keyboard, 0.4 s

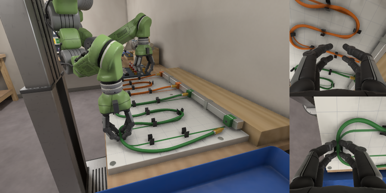R -92 307 415, 3 100 3, 96 -4 27, 4, tips 18 -9 148, 18 11 148, -18 11 148, -18 -10 148. L -10 225 875, 0 100 0, 86 0 51, 24, tips 19 20 147, 18 -20 146, -18 -20 147, -18 20 147. Base. Camera 299, -1 40 92, 100 3 0

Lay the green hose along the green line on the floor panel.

R> d1 f8 x4 thumb 0 -23 8 index 0 29 13 middle 0 27 12 ring 0 -28 12 L> x1
